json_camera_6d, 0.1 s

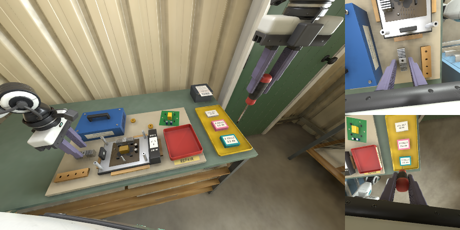R 257 -81 347, 0 71 71, 100 4 -4, 29. L -371 140 462, 0 70 71, 20 70 -69, 34. Base. Head 8 45. Camera 497, 0 -71 -71
{"right": {"position": [0.257, -0.081, 0.347], "rotation": [0.057, -0.707, 0.705, 0.998, 0.039, -0.042], "gripper": 0.029}, "left": {"position": [-0.371, 0.140, 0.462], "rotation": [0.979, -0.146, 0.144, 0.205, 0.696, -0.689], "gripper": 0.034}, "base": [0.000, 0.000, 0.000], "head": [0.138, 0.787]}

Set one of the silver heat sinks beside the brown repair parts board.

{"right": {"position": [0.258, -0.081, 0.346], "rotation": [0.057, -0.707, 0.705, 0.998, 0.039, -0.042], "gripper": 0.000}, "left": {"position": [-0.369, 0.115, 0.437], "rotation": [0.979, -0.145, 0.145, 0.205, 0.695, -0.689], "gripper": 0.034}, "base": [0.000, 0.000, 0.000], "head": [0.139, 0.787]}
